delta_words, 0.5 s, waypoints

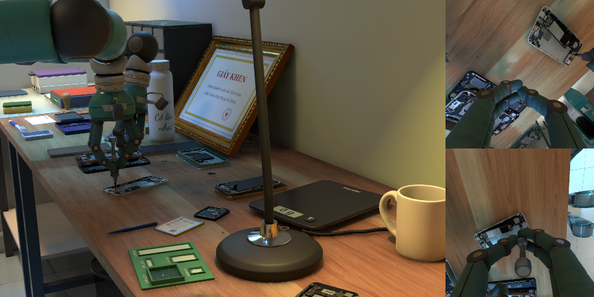R -223 326 1194, 0 100 0, -93 0 -38, 4, tips 0 -11 144, 12 10 146, -12 11 146. L -230 339 1341, -20 95 -24, -34 -29 -89, 0, tips 0 5 145, 12 -3 147, -12 -5 146. Base. Camera 391, -1 25 97, 100 2 0

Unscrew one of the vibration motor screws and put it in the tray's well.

R left 2 down 4 away 2 ccw 51 close 4t500520489i500484492m500481491 L near 1t500498500i500502499m500501499 B501500500
